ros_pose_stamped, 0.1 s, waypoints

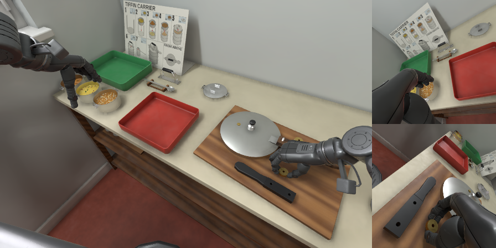R 439 -403 828, 0 0 -100, 35 94 0, 20, tips 15 29 124, 23 64 125, 6 65 125, -10 42 59, -21 41 54. L 467 192 1051, 0 0 -100, -100 0 0, 96, tips 15 12 123, 21 -106 124, 4 -106 125, -13 -107 122, -28 -104 102. Base. Camera 118 -206 1368, 64 20 -75, 23 -97 -7
right_pose: {position: {x: 0.4394, y: -0.4029, z: 0.8277}, orientation: {x: -0.177, y: -0.984, z: 0.000, w: 0.000}}
right_gripper: {position: 0.0205}
right_thumb: {thumb_x: 0.0153, thumb_y: 0.0288, thumb_z: 0.1243}
right_index: {index_x: 0.0229, index_y: 0.0641, index_z: 0.1254}
right_middle: {middle_x: 0.0061, middle_y: 0.0645, middle_z: 0.1253}
right_ring: {ring_x: -0.0103, ring_y: 0.0421, ring_z: 0.0591}
right_little: {little_x: -0.0214, little_y: 0.0407, little_z: 0.0536}
left_pose: {position: {x: 0.4666, y: 0.1920, z: 1.0513}, orientation: {x: -0.707, y: 0.707, z: 0.001, w: 0.000}}
left_gripper: {position: 0.0960}
left_thumb: {thumb_x: 0.0151, thumb_y: 0.0120, thumb_z: 0.1231}
left_index: {index_x: 0.0211, index_y: -0.1057, index_z: 0.1242}
left_middle: {middle_x: 0.0040, middle_y: -0.1062, middle_z: 0.1253}
left_ring: {ring_x: -0.0125, ring_y: -0.1069, ring_z: 0.1216}
left_little: {little_x: -0.0281, little_y: -0.1044, little_z: 0.1022}
base: {forward: 0.0000, left: 0.0000, turn_left: 0.000}

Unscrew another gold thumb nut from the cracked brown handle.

right_pose: {position: {x: 0.4398, y: -0.4029, z: 0.8279}, orientation: {x: -0.189, y: -0.982, z: -0.001, w: 0.001}}
right_gripper: {position: 0.0176}
right_thumb: {thumb_x: 0.0153, thumb_y: 0.0298, thumb_z: 0.1243}
right_index: {index_x: 0.0227, index_y: 0.0636, index_z: 0.1253}
right_middle: {middle_x: 0.0061, middle_y: 0.0635, middle_z: 0.1253}
right_ring: {ring_x: -0.0105, ring_y: 0.0422, ring_z: 0.0592}
right_little: {little_x: -0.0214, little_y: 0.0407, little_z: 0.0530}
left_pose: {position: {x: 0.4664, y: 0.1925, z: 1.0517}, orientation: {x: -0.707, y: 0.707, z: 0.001, w: 0.000}}
base: {forward: 0.0001, left: -0.0001, turn_left: 0.000}
